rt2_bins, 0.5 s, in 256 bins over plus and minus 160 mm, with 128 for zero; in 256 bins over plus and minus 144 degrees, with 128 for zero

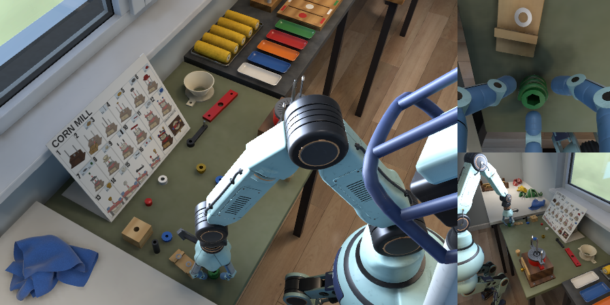R 372 50 32, 0 0 -100, -80 -60 0, 41, tips 0 -29 147, 25 14 147, -24 14 146. Base. Camera 277 570 1190, 7 -62 -78, -99 -11 0

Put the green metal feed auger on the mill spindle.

0 128 128 125 128 128 128 233 128 138 128 120 123 128 136 124 128 128 128 128
